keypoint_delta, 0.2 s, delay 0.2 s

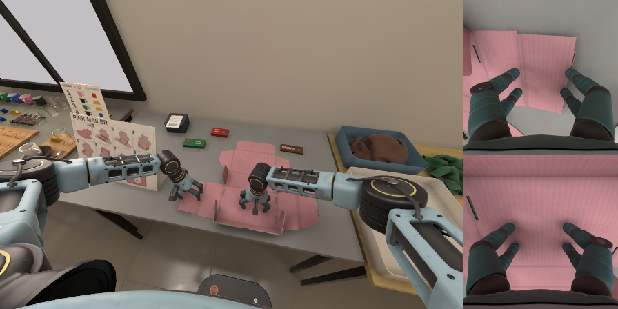R 97 668 300, 0 100 0, -99 0 17, 71, tips 19 -47 131, 19 41 131, -19 45 131, -19 -45 131. L -176 651 339, 19 98 -4, -97 20 17, 68, tips 19 45 131, 19 -39 131, -19 -39 131, -19 42 131. Base. Camera 1484, 0 75 66, 100 0 0

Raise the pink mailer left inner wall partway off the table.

R502511499507501499492500501t500499500i500507500m500502500r500497500 L520462498516498496490502501t500489500i500500500m500500500r500494500 B500500500
